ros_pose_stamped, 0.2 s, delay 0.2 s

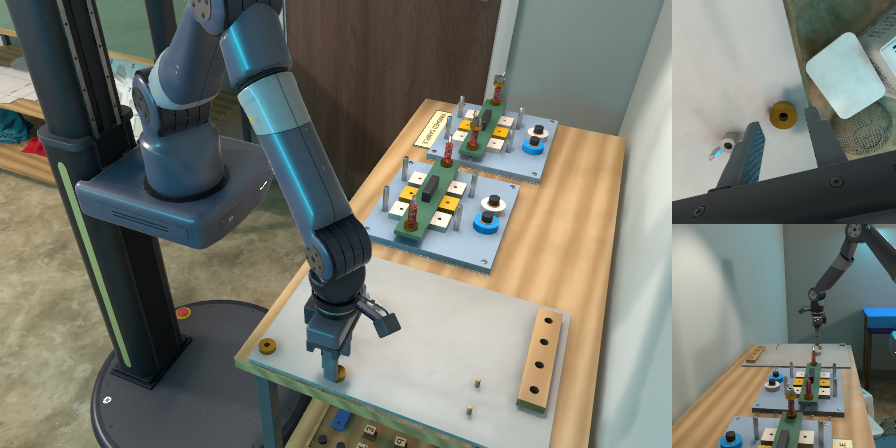R 478 -234 826, 0 0 -100, 2 -100 0, 40. Base. Camera 697 -754 1531, -31 72 -62, 92 40 1
pose: {position: {x: 0.4782, y: -0.2336, z: 0.8261}, orientation: {x: -1.000, y: -0.008, z: -0.002, w: 0.002}}
gripper: {position: 0.0399}
base: {forward: 0.0000, left: 0.0000, turn_left: 0.000}

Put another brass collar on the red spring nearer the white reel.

pose: {position: {x: 0.4780, y: -0.2331, z: 0.8224}, orientation: {x: -1.000, y: -0.007, z: -0.002, w: 0.001}}
